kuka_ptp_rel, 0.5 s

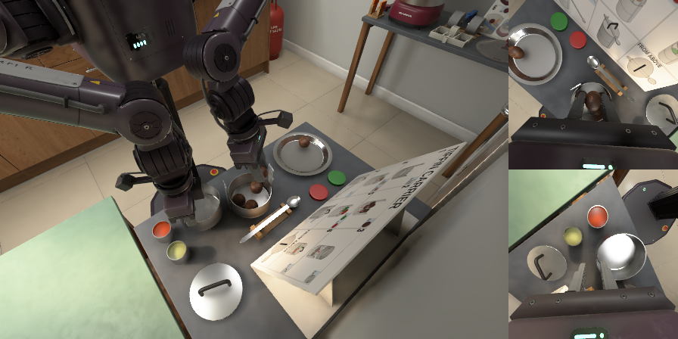R joints 117 39 -132 114 -60 9 105, 435 -189 111, 0 0 -100, -82 57 0, 26. L joints 111 0 -118 93 -70 7 32, 485 -6 143, 22 14 -97, 52 -85 0, 30. Torso joints 735. Camera 734 -273 612, -44 43 -78, 72 69 -3

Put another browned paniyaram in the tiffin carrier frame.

R: PTP_REL {A1 0.04, A2 0.04, A3 0.01, A4 0.12, A5 -0.01, A6 -0.06, A7 0.07}
L: PTP_REL {A1 -11.30, A2 -3.27, A3 -6.75, A4 -6.77, A5 6.48, A6 -8.00, A7 -1.38}
L: GRIP(28.2)
